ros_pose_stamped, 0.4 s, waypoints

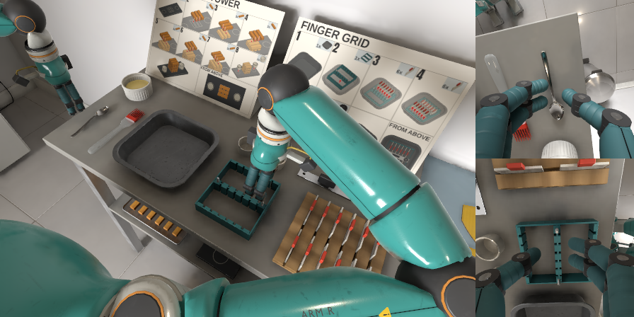R 400 -304 113, 0 1 -100, -97 24 0, 33, tips 0 -26 146, 12 24 147, -12 24 147. L 506 249 75, -1 0 -100, 49 87 0, 16, tips 0 17 145, 12 -16 146, -12 -16 146. Camera 68 -328 594, 61 15 -78, 29 -96 4
right_pose: {position: {x: 0.3999, y: -0.3042, z: 0.1130}, orientation: {x: -0.615, y: 0.788, z: 0.001, w: 0.004}}
right_gripper: {position: 0.0327}
right_thumb: {thumb_x: 0.0000, thumb_y: -0.0257, thumb_z: 0.1456}
right_index: {index_x: 0.0115, index_y: 0.0241, index_z: 0.1467}
right_middle: {middle_x: -0.0115, middle_y: 0.0241, middle_z: 0.1467}
left_pose: {position: {x: 0.5060, y: 0.2495, z: 0.0753}, orientation: {x: -0.252, y: -0.968, z: 0.000, w: 0.005}}
left_gripper: {position: 0.0161}
left_thumb: {thumb_x: 0.0000, thumb_y: 0.0174, thumb_z: 0.1455}
left_index: {index_x: 0.0115, index_y: -0.0159, index_z: 0.1463}
left_middle: {middle_x: -0.0115, middle_y: -0.0159, middle_z: 0.1463}

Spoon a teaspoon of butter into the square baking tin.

right_pose: {position: {x: 0.3998, y: -0.3041, z: 0.1128}, orientation: {x: -0.615, y: 0.788, z: 0.001, w: 0.004}}
right_gripper: {position: 0.0330}
right_thumb: {thumb_x: 0.0000, thumb_y: -0.0256, thumb_z: 0.1456}
right_index: {index_x: 0.0115, index_y: 0.0245, index_z: 0.1468}
right_middle: {middle_x: -0.0115, middle_y: 0.0245, middle_z: 0.1468}
left_pose: {position: {x: 0.5091, y: 0.2381, z: 0.0627}, orientation: {x: -0.128, y: -0.992, z: 0.001, w: 0.002}}
left_gripper: {position: 0.0166}
left_thumb: {thumb_x: 0.0000, thumb_y: 0.0179, thumb_z: 0.1459}
left_index: {index_x: 0.0115, index_y: -0.0163, index_z: 0.1464}
left_middle: {middle_x: -0.0115, middle_y: -0.0163, middle_z: 0.1464}
